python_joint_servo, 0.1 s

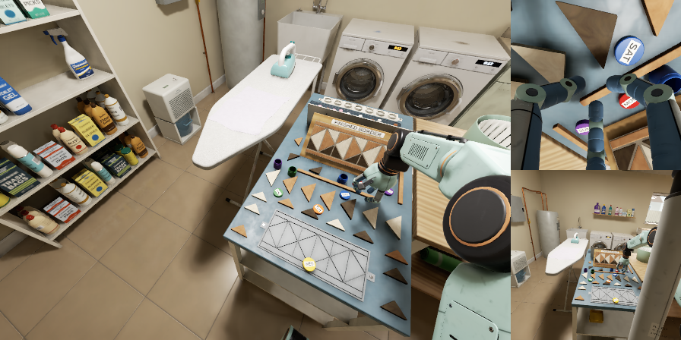R joints -15 42 70 -3 55 -19, 588 165 62, 5 2 -100, 81 58 5, 28, tips 0 -22 147, 19 11 146, -19 11 147. Torso joints 202. Base. Camera 38 256 665, 51 38 -77, 60 -80 0
arm.servo_j([-0.264, 0.740, 1.214, -0.052, 0.959, -0.330])
arm.gripper.move(0.028)
arm.move_thumb(0.000, -0.022, 0.147)
arm.move_index(0.019, 0.011, 0.146)
arm.move_middle(-0.019, 0.011, 0.147)
torso.move(0.202)
base.move(0.000, 0.000, 0.000)

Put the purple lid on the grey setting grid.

arm.servo_j([-0.220, 0.794, 1.082, -0.040, 1.017, -0.366])
arm.gripper.move(0.047)
arm.move_thumb(0.000, -0.032, 0.147)
arm.move_index(0.028, 0.016, 0.146)
arm.move_middle(-0.027, 0.016, 0.147)
